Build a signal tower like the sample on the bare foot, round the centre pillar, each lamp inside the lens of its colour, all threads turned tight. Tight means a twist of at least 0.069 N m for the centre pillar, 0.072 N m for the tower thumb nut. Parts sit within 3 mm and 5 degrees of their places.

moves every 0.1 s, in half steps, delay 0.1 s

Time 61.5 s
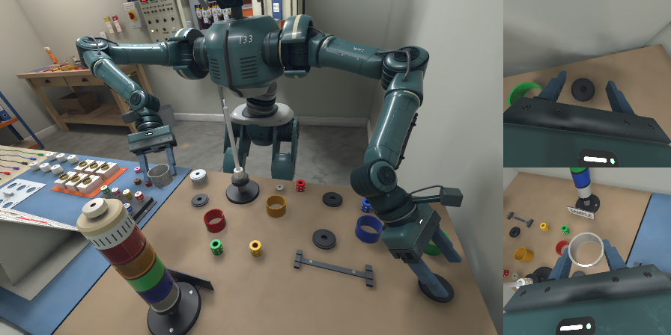C537 R431581363520567428404499473055e372516452 L575608300551567445426500432074e585542389

R562426551502478500500
R562426551502480500500
R561424549500480500500e516442525
R561424549500480500500e518442524
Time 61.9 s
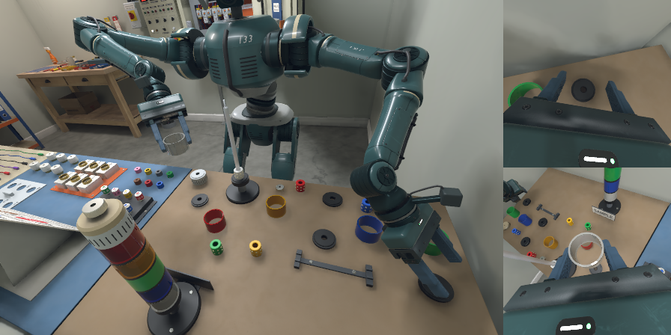C537 R446563375532567433410500457055e374500457 L575608300551567445426500432074e585542389

R562426551500480500500e518448524
R564426551500480500500e518456522
R563426549500480500500e517464519
R565428538500480498500e518470508
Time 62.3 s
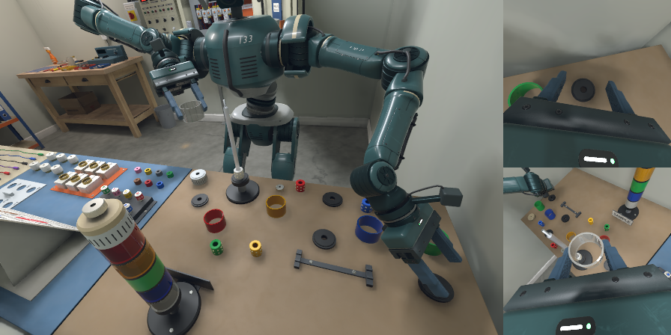C537 R459547386541567438417499445055e378490462 L575609300551567445426501432074e585542389

R567436523501482498500
R568466484
R562504450500496500500
R539554456
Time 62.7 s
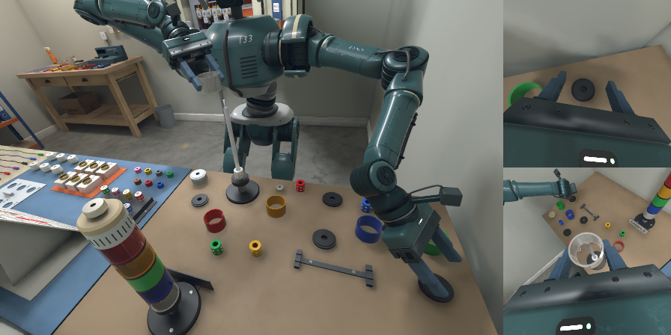C537 R472536389547567443423500437055e384487459 L575608300551567445426500432074e585542389

R514588480
R500604498
R498608500e502546458
R500610500e493568452
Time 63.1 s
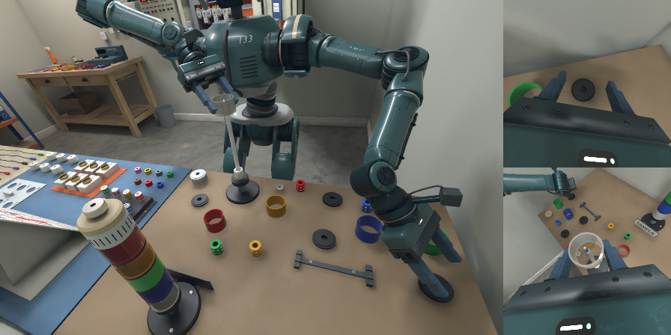C537 R477555383547567443423500436055e389493446 L575608300551567445426500432074e585542389

R500608500e486588450
R500606500e485598454
R500602500e487598464
R500592498e492590473
